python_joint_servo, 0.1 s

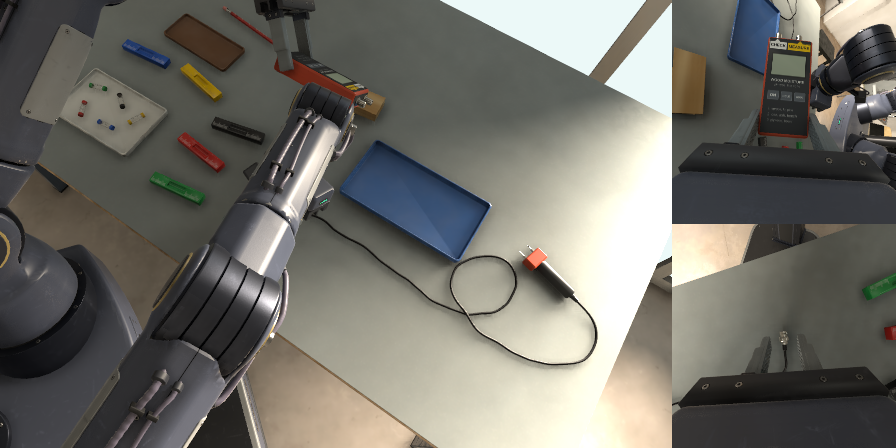R joints -39 88 10 36 -15 92 27, 422 198 838, -36 -16 -92, -41 91 0, 36. L joints 28 52 -17 46 34 106 103, 518 396 966, -7 -78 -63, -60 -47 65, 65. Torso joints 508. Camera 372 -129 1572, 17 36 -92, 94 -33 4
right.servo_j([-0.687, 1.540, 0.173, 0.630, -0.270, 1.610, 0.474])
right.gripper.move(0.036)
left.servo_j([0.494, 0.906, -0.291, 0.810, 0.601, 1.850, 1.803])
left.gripper.move(0.065)
torso.move(0.508)

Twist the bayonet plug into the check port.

right.servo_j([-0.676, 1.556, 0.169, 0.661, -0.277, 1.559, 0.455])
left.servo_j([0.496, 0.906, -0.290, 0.809, 0.603, 1.852, 1.801])
left.gripper.move(0.055)
